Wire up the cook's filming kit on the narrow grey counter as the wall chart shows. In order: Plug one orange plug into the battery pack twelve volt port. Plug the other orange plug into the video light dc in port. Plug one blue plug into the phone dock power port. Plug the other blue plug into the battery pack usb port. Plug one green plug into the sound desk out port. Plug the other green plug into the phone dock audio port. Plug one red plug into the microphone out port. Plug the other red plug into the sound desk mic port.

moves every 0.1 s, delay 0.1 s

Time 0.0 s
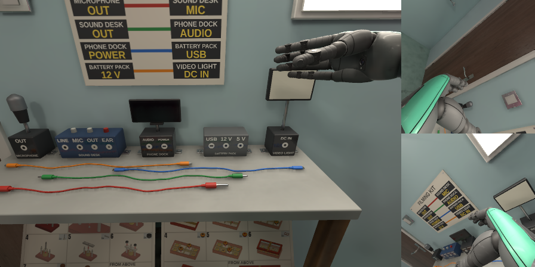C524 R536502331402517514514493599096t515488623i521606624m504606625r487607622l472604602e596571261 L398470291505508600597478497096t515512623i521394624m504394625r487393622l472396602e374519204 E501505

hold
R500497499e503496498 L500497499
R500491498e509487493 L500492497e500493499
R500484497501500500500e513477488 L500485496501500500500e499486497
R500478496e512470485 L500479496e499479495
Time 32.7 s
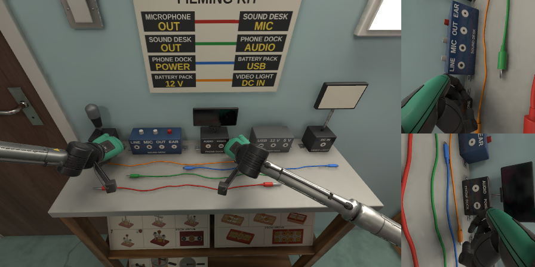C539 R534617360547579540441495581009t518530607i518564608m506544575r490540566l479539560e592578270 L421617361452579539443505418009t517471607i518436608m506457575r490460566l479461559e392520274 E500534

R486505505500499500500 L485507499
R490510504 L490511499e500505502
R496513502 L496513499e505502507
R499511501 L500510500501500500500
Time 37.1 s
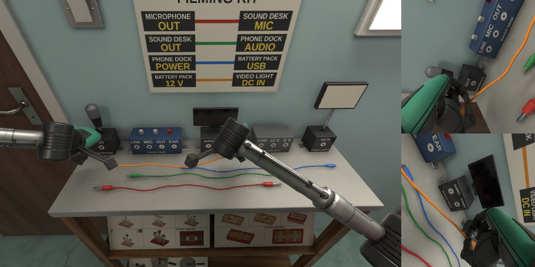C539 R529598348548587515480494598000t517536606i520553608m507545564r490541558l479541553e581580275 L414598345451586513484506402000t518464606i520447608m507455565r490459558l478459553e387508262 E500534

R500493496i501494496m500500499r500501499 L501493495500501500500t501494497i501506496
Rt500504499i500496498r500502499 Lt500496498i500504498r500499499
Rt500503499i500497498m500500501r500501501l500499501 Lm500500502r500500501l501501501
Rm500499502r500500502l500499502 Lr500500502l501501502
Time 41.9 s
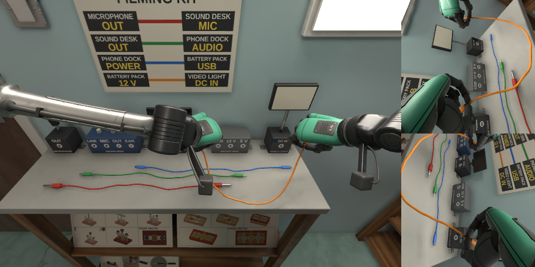C539 R570587344524584548416494553000t517537606i519552608m507545563r490543556l478542551e625550239 L498583339475584548417507445000t517463606i520448608m507455563r490457557l478458552e411516287 E500534

Rr500499502l501499502 Lm500500502
Rm500499503r500499503 Lm500500503r500501502l501501502
Rl500499502
hold
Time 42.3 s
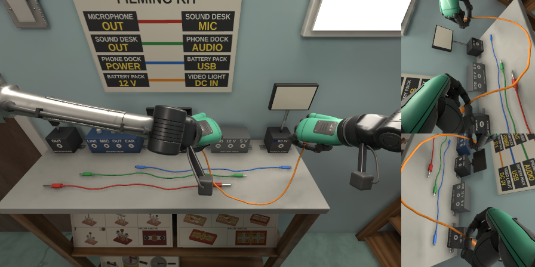C539 R570587344524585548416494554000t517537607i519553609m507544565r490542558l479541552e625550239 L498583339475584548417507445000t517463607i519447609m507456565r490458558l479459553e411516287 E500534

hold
hold
R499499500 L499500500 B500499500
R498499500 L498500500 B500498500
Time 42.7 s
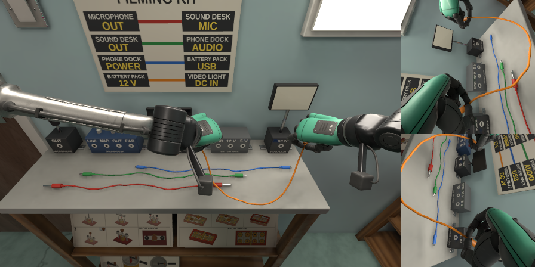C539 R570587344524585548416494554000t517537607i519553609m507544566r490542559l478540553e625550239 L498583339475584548417507445000t517463607i519447609m507456566r490458559l479459554e411516287 E500534

R497500500 L497500500 B500497500
R496500499 L496499500 B500496500
R495500499 L495499500 B500495500
R494500500 L494500500 B500494500
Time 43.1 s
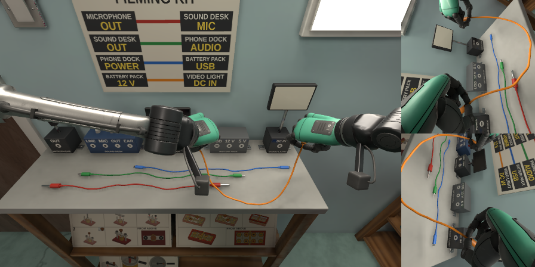C539 R568587344524584548416494554000t517537607i519553609m507544566r490542559l478540553e625551240 L496583340475584548417507445000t517463607i519447609m507456566r490458559l479459554e409516286 E500534

R493500500 L493500500 B500493500
R492500500 L492499500 B500492500
R491500500 L491499500 B500491500
R490500500 L490500500 B500490500
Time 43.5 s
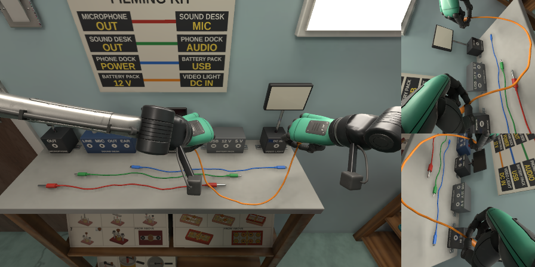C539 R565587344524585548416494554000t517537607i519553609m507544566r490542559l478540553e623553241 L493583340476584548417507445000t517463607i519447609m507456566r490458559l479459554e406516285 E500534

R490499500 L490500500 B500489500
R489500499 L489500500 B500488500
R488499500 L488499500 B500488500
R487499500 L487499500 B500487500
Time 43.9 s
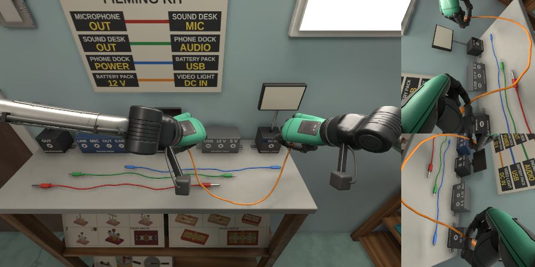C539 R560587344524585548416494553000t517537607i519553609m507544566r490542559l478540553e622556244 L488584340476584548417507445000t517463607i519447609m507456566r490458559l479459554e402516282 E500534

R486499500 L486500500 B500486500
R486500499 L485500500e488504491 B500486500
R485500500 L486499500e486505490 B500486500
R484500500 L485500500 B500485500
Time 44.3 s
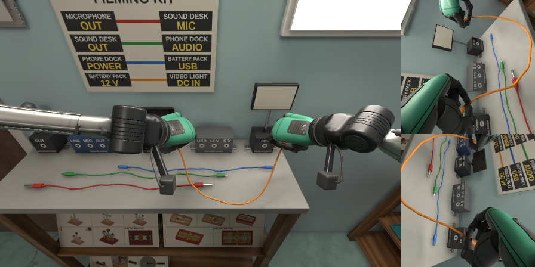C539 R555587344524585548416494553000t517537607i519553609m507544566r490542559l478540553e620560247 L483583340475584548417507445000t517463607i519447609m507456566r490458559l479459554e398516278 E500534

R484500500 L484500500 B500484500
R484500500 L484500500 B500483500
R484499500 L484499500 B500483500
R484500499 L483500500 B500483500
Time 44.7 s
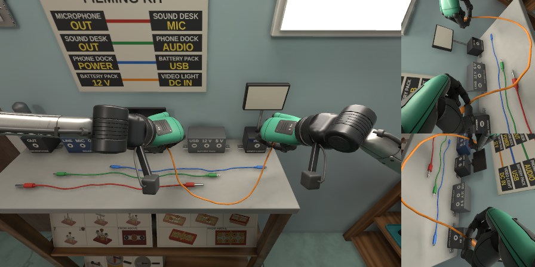C539 R547587344524585548416494554000t517537607i519553609m507544566r490542559l478540553e615565252 L476583340476584548417507445000t517463607i519447609m507456566r490458559l479459554e392518274 E500534

R483500499 L482500500 B500483500
R482499500 L482499500 B500483500
R482499500 L483499500 B500483500
R483499500 L483500500 B500482500
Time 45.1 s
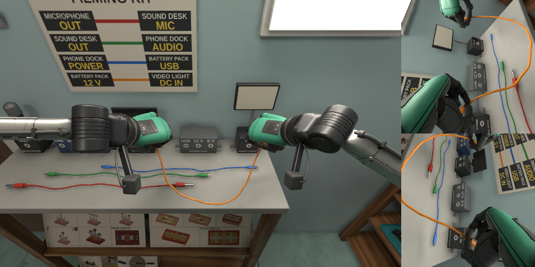C539 R540587344524585548416494553000t517537607i519553609m507544566r490542559l478540553e611568256 L468583340476584548417507445000t517463607i519447609m507456566r490458559l479459554e387518268 E500534

R483500500 L483500500 B500482500
R483500500 L483499500 B500483500
R483499500 L482499500 B500483500
R482499500 L482500500 B500483500
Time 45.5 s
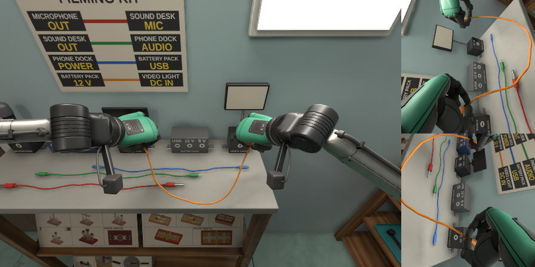C539 R532587344524585548416494553000t517537607i519553609m507544566r490542559l478540553e605572261 L460583340476584548417507445000t517463607i519447609m507456566r490458559l479459554e382520262 E500534

R483500500 L483500500 B500483500
R484500500 L484500500 B499484500
R484499500 L484499500e493506487 B499484500
R484499499 L484499500e492509487 B500484500
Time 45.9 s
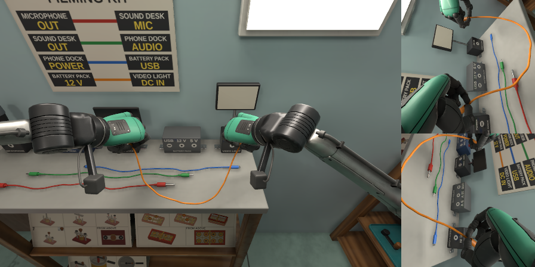C539 R525587344524585548416494554000t517537607i519553609m507544566r490542559l478540553e600574265 L453583340476584548417507445000t517463607i519447609m507456566r490458559l479459554e379521256 E500534

R485500499 L485500499e494507488 B501484500
R486499501 L486500501 B500486500
R486502500 L486501500 B500486500
R486499500 L486499500 B500487500
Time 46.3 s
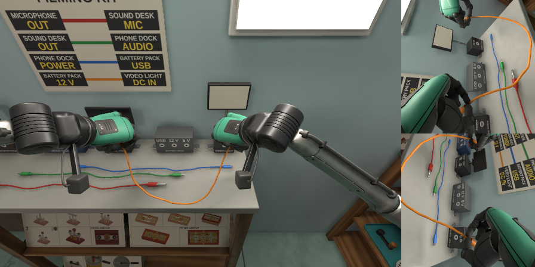C539 R519587344524585548416494553000t517537607i519553609m507544566r490542559l478540553e596576268 L447583339475584548417507445000t517463607i519447609m507456566r490458559l479459554e376524251 E500534

R487499499 L487499499 B500487500
R489500500 L488500500 B500488500
R489499500 L489500500 B500489501
R490499500 L490499500 B500490500
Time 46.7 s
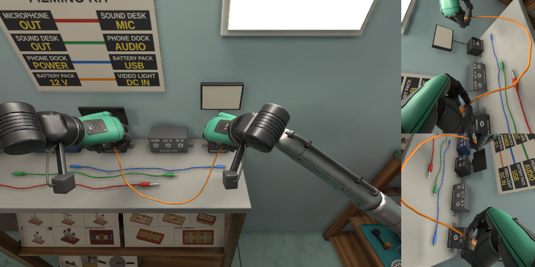C539 R514587344524584548416494553000t517537607i519553609m507544566r490542559l478540553e592577271 L442583340475584548417507445000t517463607i519447609m507456566r490458559l479459554e374526246 E500534

R490500499 L490499500 B500490500
R492500500 L492500500 B500492500
R493500500 L493500500 B500493500
R493499500 L493500500 B500493500
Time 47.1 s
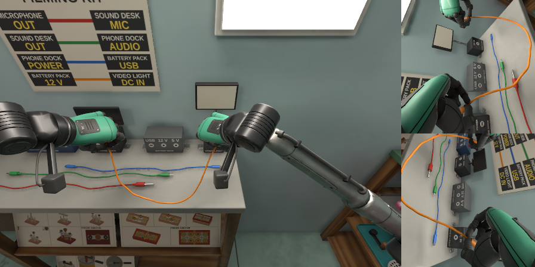C539 R510586344524585548416494553000t517537607i519553609m507544566r490542559l478540553e588577273 L438583340475584548417507445000t517463607i519447609m507456566r490458559l479459554e373527243 E500534

R494499500 L494500500 B500494500
R496500500 L496499500 B500496500
R496500499 L496499500 B500497500
B500497500
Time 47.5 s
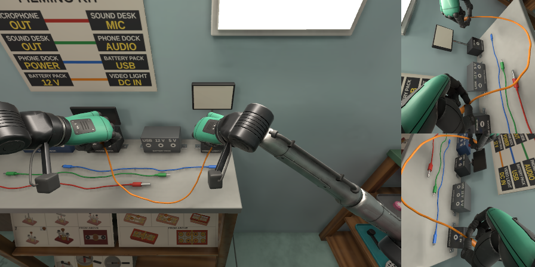C539 R508587344524585548416494553000t517537607i519553609m507544566r490542559l478540553e587578274 L435583340475584548417507445000t517463607i519447609m507456566r490458559l479459554e373528242 E500534

R498499500
L500500499
hold
hold
